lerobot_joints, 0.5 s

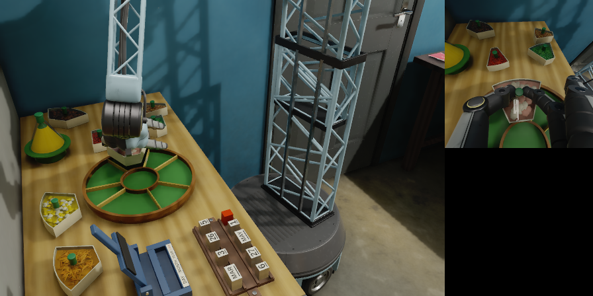R joints -7 86 12 75 122 -68 78, 665 -10 918, -25 -70 -67, -94 34 -1, 10, tips 0 -18 175, 30 101 174, 0 16 177, -30 101 174. Torso joints 885. Camera 983 915 1525, -48 -68 -56, -82 58 0
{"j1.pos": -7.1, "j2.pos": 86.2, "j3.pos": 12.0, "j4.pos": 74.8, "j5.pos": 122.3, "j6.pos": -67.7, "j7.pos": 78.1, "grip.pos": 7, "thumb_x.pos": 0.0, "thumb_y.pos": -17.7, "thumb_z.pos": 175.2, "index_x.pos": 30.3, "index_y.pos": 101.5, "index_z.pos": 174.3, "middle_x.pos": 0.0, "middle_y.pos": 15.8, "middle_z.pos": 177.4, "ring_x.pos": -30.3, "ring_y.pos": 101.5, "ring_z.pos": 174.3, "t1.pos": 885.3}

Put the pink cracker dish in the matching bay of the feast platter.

{"j1.pos": -7.0, "j2.pos": 88.3, "j3.pos": 11.8, "j4.pos": 73.2, "j5.pos": 121.2, "j6.pos": -66.9, "j7.pos": 77.0, "grip.pos": 0, "thumb_x.pos": 0.0, "thumb_y.pos": 2.6, "thumb_z.pos": 166.5, "index_x.pos": 30.3, "index_y.pos": 106.8, "index_z.pos": 170.7, "middle_x.pos": 0.0, "middle_y.pos": -16.1, "middle_z.pos": 161.6, "ring_x.pos": -30.3, "ring_y.pos": 106.8, "ring_z.pos": 170.7, "t1.pos": 885.4}
